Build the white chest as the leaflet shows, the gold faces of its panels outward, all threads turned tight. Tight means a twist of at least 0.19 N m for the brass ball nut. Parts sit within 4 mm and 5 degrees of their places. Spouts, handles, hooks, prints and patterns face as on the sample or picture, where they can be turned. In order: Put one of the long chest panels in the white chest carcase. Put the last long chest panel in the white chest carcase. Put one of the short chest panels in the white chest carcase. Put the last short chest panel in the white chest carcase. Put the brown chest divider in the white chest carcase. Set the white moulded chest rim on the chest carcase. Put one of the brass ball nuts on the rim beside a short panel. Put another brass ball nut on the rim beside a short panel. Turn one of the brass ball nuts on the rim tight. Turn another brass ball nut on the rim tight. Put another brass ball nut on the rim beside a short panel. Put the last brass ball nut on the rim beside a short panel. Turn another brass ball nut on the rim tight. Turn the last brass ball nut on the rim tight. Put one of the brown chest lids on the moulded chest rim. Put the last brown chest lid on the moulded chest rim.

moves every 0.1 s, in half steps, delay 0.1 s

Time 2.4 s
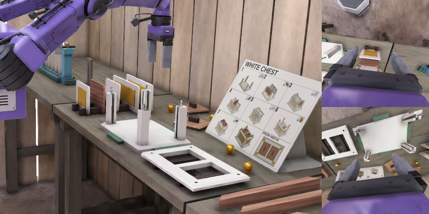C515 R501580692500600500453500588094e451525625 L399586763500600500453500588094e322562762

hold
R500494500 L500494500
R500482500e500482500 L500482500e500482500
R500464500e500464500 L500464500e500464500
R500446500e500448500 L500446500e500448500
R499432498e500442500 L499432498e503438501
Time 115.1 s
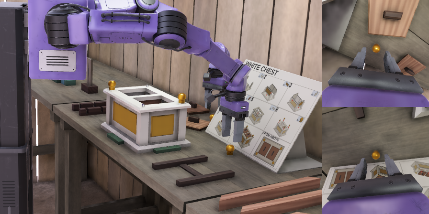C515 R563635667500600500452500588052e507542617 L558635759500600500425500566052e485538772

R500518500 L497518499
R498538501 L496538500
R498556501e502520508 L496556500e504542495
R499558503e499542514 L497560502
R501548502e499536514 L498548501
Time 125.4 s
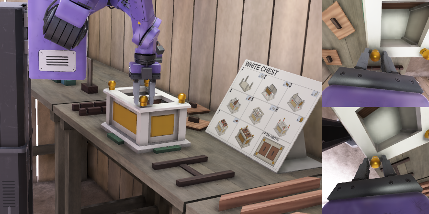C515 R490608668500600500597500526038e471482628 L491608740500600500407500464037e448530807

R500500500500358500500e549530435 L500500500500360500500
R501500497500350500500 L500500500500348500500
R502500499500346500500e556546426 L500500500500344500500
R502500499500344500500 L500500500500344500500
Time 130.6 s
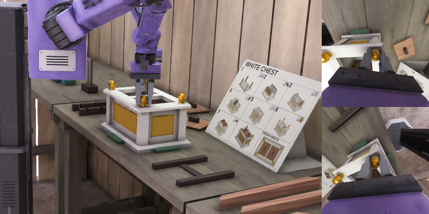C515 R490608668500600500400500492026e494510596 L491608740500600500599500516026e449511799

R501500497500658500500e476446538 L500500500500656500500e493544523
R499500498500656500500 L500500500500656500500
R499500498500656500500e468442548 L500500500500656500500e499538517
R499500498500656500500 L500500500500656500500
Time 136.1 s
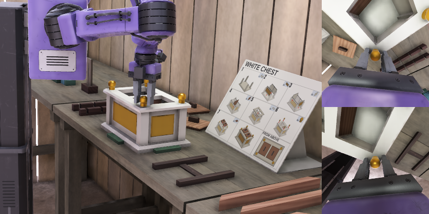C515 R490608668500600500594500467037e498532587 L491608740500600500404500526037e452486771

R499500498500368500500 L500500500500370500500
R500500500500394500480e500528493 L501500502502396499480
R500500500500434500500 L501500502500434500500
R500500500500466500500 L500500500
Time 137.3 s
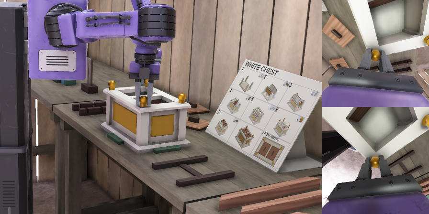C515 R490608668500600500599500489027e498535586 L491608740500600500400500504026e452482762

R500502500500652500500e496464509 L500500500498650501500e496546594
R500502500502652499500 L500500500498650501500
R502502499502652499500e495462510 L500500500498650501500e494558590
R502502499502652499500 L500500500498650501500
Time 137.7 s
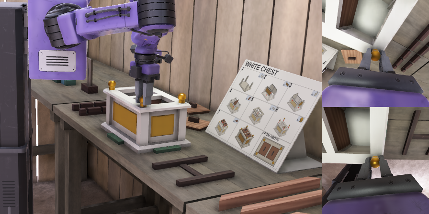C515 R490608668500600500558500419027e498529588 L491608740500600500436500577026e451489776

R502502499500652500500e494462513 L500500500498652501500e496562578
R502502499500652500500 L500500500500652500500e495562569
R502502499500652500500 L500500500500652500500
R502502499500652500500e490456518 L500500500500650500500e494560555
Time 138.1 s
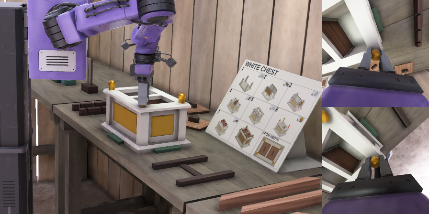C515 R490608668500600500478500403027e497522590 L491608740500600500515500599026e451498788

R502502499500652500500 L500500500500650500500
R502502499500652500500e488454522 L502500499500650500500e496556543
R501502497500652500500 L502500499500650500500
R501502497500652500500e485452526 L502500499500650500500e497550533
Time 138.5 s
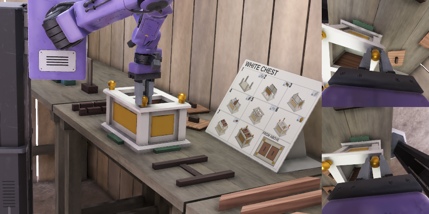C515 R490608668500600500412500452027e495514594 L491608740500600500584500555026e450507797

R501502497500652500500 L500500500500652500500
R501502497499652498500e480450533 L500500500500652500500e497544525
R501502497499652498500 L500500500500652500500
R501502497500652500500e473446540 L500500500500650500500e495540519
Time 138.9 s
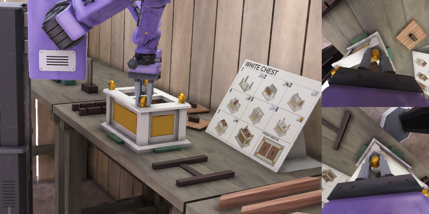C515 R490608668500600500406500534027e493506598 L491608740500600500597500474026e449514801

R501502497500652500500e470444547 L500500500500650500500
R499502498500652500500e466444551 L500500500500652500500
R499502498500652500500 L500500500500652500500
R499502498500652500500e458444561 L500500500500652500500
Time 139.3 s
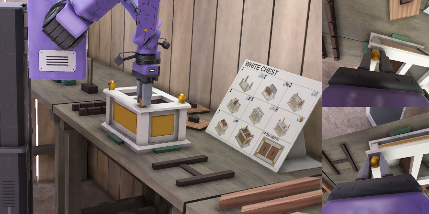C515 R490609668500600500463500593027e488497605 L491608740500600500545500411026e448520804

R499502498500652500500 L500500500500652500500
R499502498500652500500e454452566 L500500500500652500500
R499502498500652500500 L500500500500650500500
R499502498500650500500e449462569 L500500500500648500500e496528509
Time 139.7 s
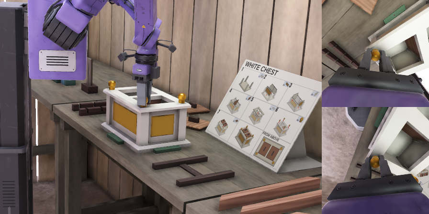C515 R490609668500600500545500589027e481489615 L491608740500600500463500407026e448525806

R500502500500634500500 L500500500500632500500
R500500500500612500500 L500500500500612500500
R500500500499584498500 L500500500500584500500
R500500500499560498500 L500500500500560500500
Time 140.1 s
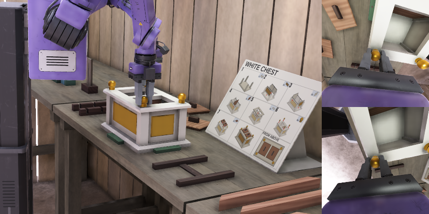C515 R490609668500600501593500537027e473483625 L491609740500600500411500454026e448528807

R500500500498540501500 L500500500500540500500
R500500500500526500500 L500500500500528500500
R500500500500516500500
hold
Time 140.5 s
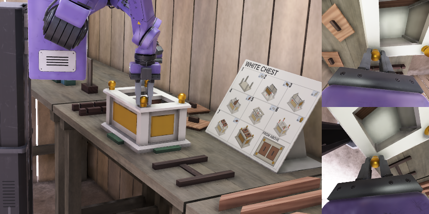C515 R490609668500600501599500514027e470482629 L491609740500600500403500476026e447529807

hold
hold
R500500500500500500511 L500500500500500500511
hold
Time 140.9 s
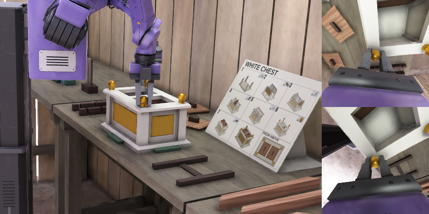C515 R490609668500600501599500511027e469481630 L491609740500600500402500478032e447529807

hold
hold
R500500500500494500500 L500500500500494500500
R500500500500468500500 L500500500500468500500
R500500500500436500500 L500500500500436500500
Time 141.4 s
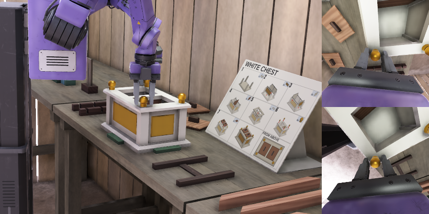C515 R490609668500600500599500513038e469481630 L491609740500600500403500477037e447529807

R500500500498400501500e534516460 L502500499500400500500e501490497
R500500500500378500500 L501498497500374500500
R500500500500364500500e551530438 L499500498500360500500
R502500499500358500500 L500500500500354500500
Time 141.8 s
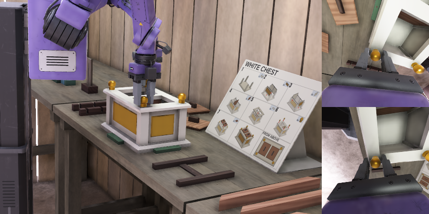C515 R490609668500600500578500562038e474483625 L491609740500600500429500430037e448528807

R500500500499356498500e552542433 L500500500500354500500e503478493
R502500499499356498500 L500498500500352500500
R500500500500358500500e546552434 L500500500500352500500
R500500500500358500500 L500500500500352500500
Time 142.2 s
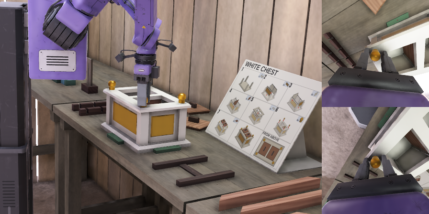C515 R490609668500600500510500600038e482490614 L491608740500600500502500400037e448524806

R500500500500358500500e540556443 L500500500500352500500e504472488
R500500500500356500500 L500498500500352500500
R500500500500356500500e533558451 L500500500501352502500e505470485
R500500500500356500500 L500500500501352502500
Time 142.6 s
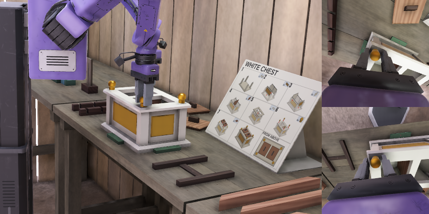C515 R490609668500600500436500576038e489498605 L491608740500600499575499434037e448519804

R500500500500356500500e524556459 L500500500501352502500e506464480
R502500499500356500500 L500498500500352500500
R500500500500356500500e520552467 L500500500500352500500e504460476
R500500500500356500500 L500500500500352500500
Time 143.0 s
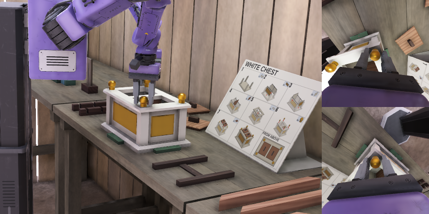C515 R490609668500600500400500507038e493507598 L491608740500600500599500510037e449513801

R500500500499356498500e517550473 L500500500500352500500e506456468
R500500500499356498500 L500498500500354500500
R500500500500356500500e511548477 L500500500500354500500e505452462
R499500498500360500500 L498500501500356500500
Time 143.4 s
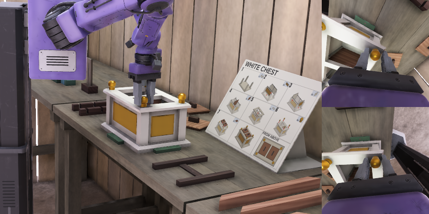C515 R490609668500600500426500433038e496515594 L491608740500600500560500580037e450506796

R500500500500378500500 L500500500500374500500e505456459
R500500500500404500480 L500498500500400500480
R500500500500440500500 L500498500500438500500
hold
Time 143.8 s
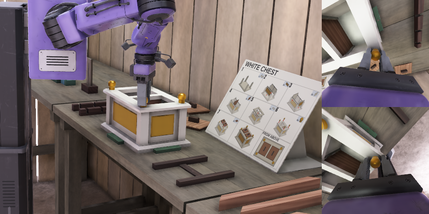C515 R490609668500600500482500402027e497521591 L491608740500600500497500600026e451498789

R500500500500488500500 L500500500
R500500500500502500500e501508497 L500500500500502500500
R500500500500530500500 L500500500500532500500
R500502500500564500500 L500500500500564500500e497528530
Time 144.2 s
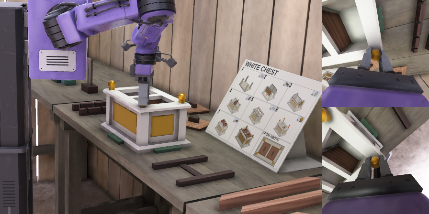C515 R490609668500600500490500401027e497522590 L491608740500600500490500599026e451497787

R500502500500598500500 L500500500500600500500
R500502500500620500500e492464514 L500500500500624500500e496550547
R500500500500634500500 L500500500500638500500
R500500500500640500500e488460519 L500500500500644500500e493554542
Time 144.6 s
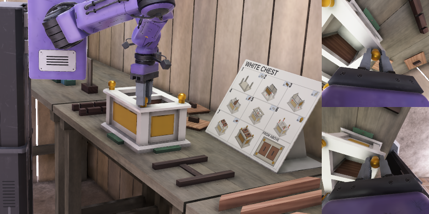C515 R490609668500600500441500419027e496518592 L491608740500600500543500590026e450502792

R500500500500642500500 L500500500500646500500
R500500500500642500500e487456524 L500500500500646500500e495550534
R500500500500642500500 L501500502500646500500
R500500500500644500500e483452529 L501500502500646500500e495544526
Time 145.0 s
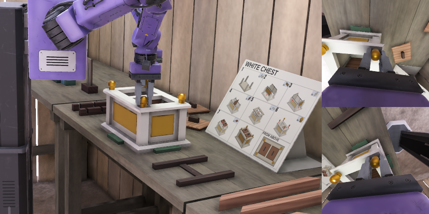C515 R490609668500600500401500485027e494511596 L491609740500600500595500531026e449510799

R500500500500644500500 L501500502500646500500
R500500500500644500500e477450535 L501500502500648500500e496540521
R500500500500642500500 L501500502500648500500
R500500500500642500500e472450543 L501500502500646500500
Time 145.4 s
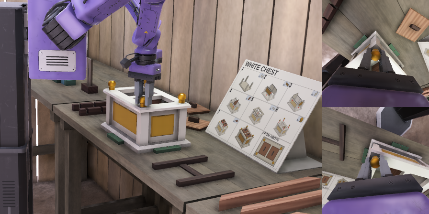C515 R490609668500600500420500560027e491503601 L491609740500600500588500452026e449517803

R502500499500642500500 L501500502500646500500
R502500499500642500500e464450552 L501500502500646500500e498532513
R502500499500644500500e460450557 L503500501500648500500
R502500499500644500500 L502500499500648500500
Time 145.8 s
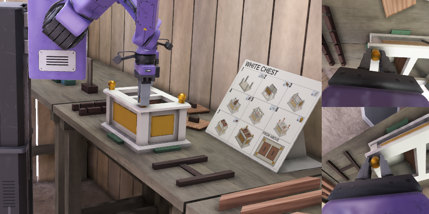C515 R490609668500600500485500599028e486495608 L491609740500600500528500404028e448522805

R502500499499630498500e457458557 L499500498500634500500
R499500498499610498500 L496500500500612500500
R500500500499584498500 L496500500500588500500
R500500500500562500500 L498500501500564500500
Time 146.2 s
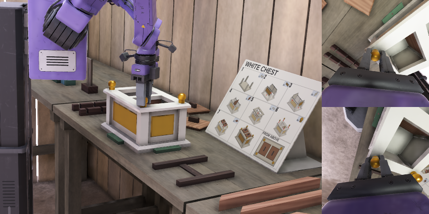C515 R490609668500600500550500586027e480488617 L491609740500600500460500408027e448526806

R500500500500542500500 L500500500500544500500
R500500500500530500500 L500500500500530500500
R500500500500520500500
L500500500500512500500
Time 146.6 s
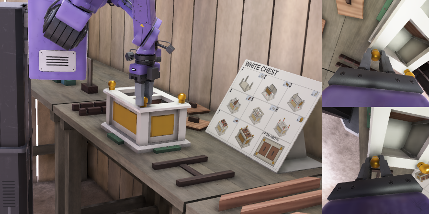C515 R490609668500600500568500573027e477485621 L491609740500600500439500420026e448527807

R500500500
hold
hold
R500500500500504500526 L500500500500504500516
hold
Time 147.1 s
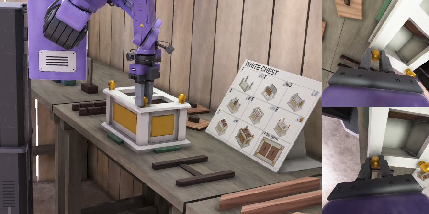C515 R490609668500600500570500572027e476485622 L491609740500600500438500422026e448527807

hold
hold
R500496500500500500500 L500496500500500500500
R500478500500488500500 L500472500500490500500
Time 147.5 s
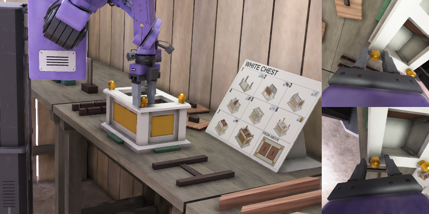C515 R490609668500600500571500571053e476485622 L491609740500600500437500423042e448527807

R501454497500472500500e495498442 L500444500500478500500
R504424491500446500500 L502406499500458500500e473468502
R511404479500426500540 L506384499500436500500
R528408454500412500540 L521390499500410500500
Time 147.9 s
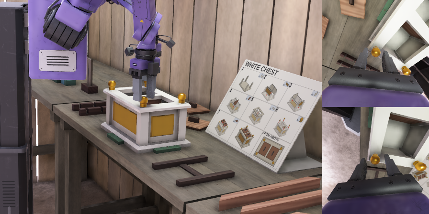C515 R490603668500600500561500579053e475484614 L491602741500600500445500417042e445524807

R544426431500406500524e487544353 L536416501500386500500
R559452410498406501500e491562355 L553464503501372502500
R569472399498410501500e490574365 L566508504501366502500
R572486392498414501500e486580377 L573548504501364502500
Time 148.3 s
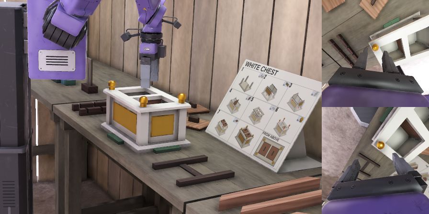C515 R496590659501600501516499599094e473490591 L496587741500600500498500400042e444516804

R569496394497418499500e481580392 L576572505500364500500
R556514412497432499500 L577586507502364499500
R541534433497450499500 L577592507502364499500e574494448
R524536459497470499500 L578592508502364499500e576500444
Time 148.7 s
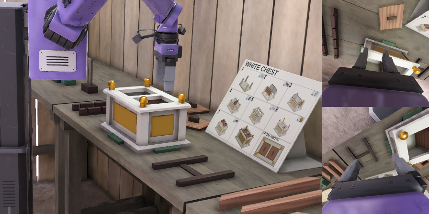C515 R507588643500600501471499596094e471503573 L508596741499600500567500426042e453511797

R514528480 L578594508501362497500e576506440
R506514494 L580594507501362497500e574514438
L579594506501364497500
L579594506499364498500
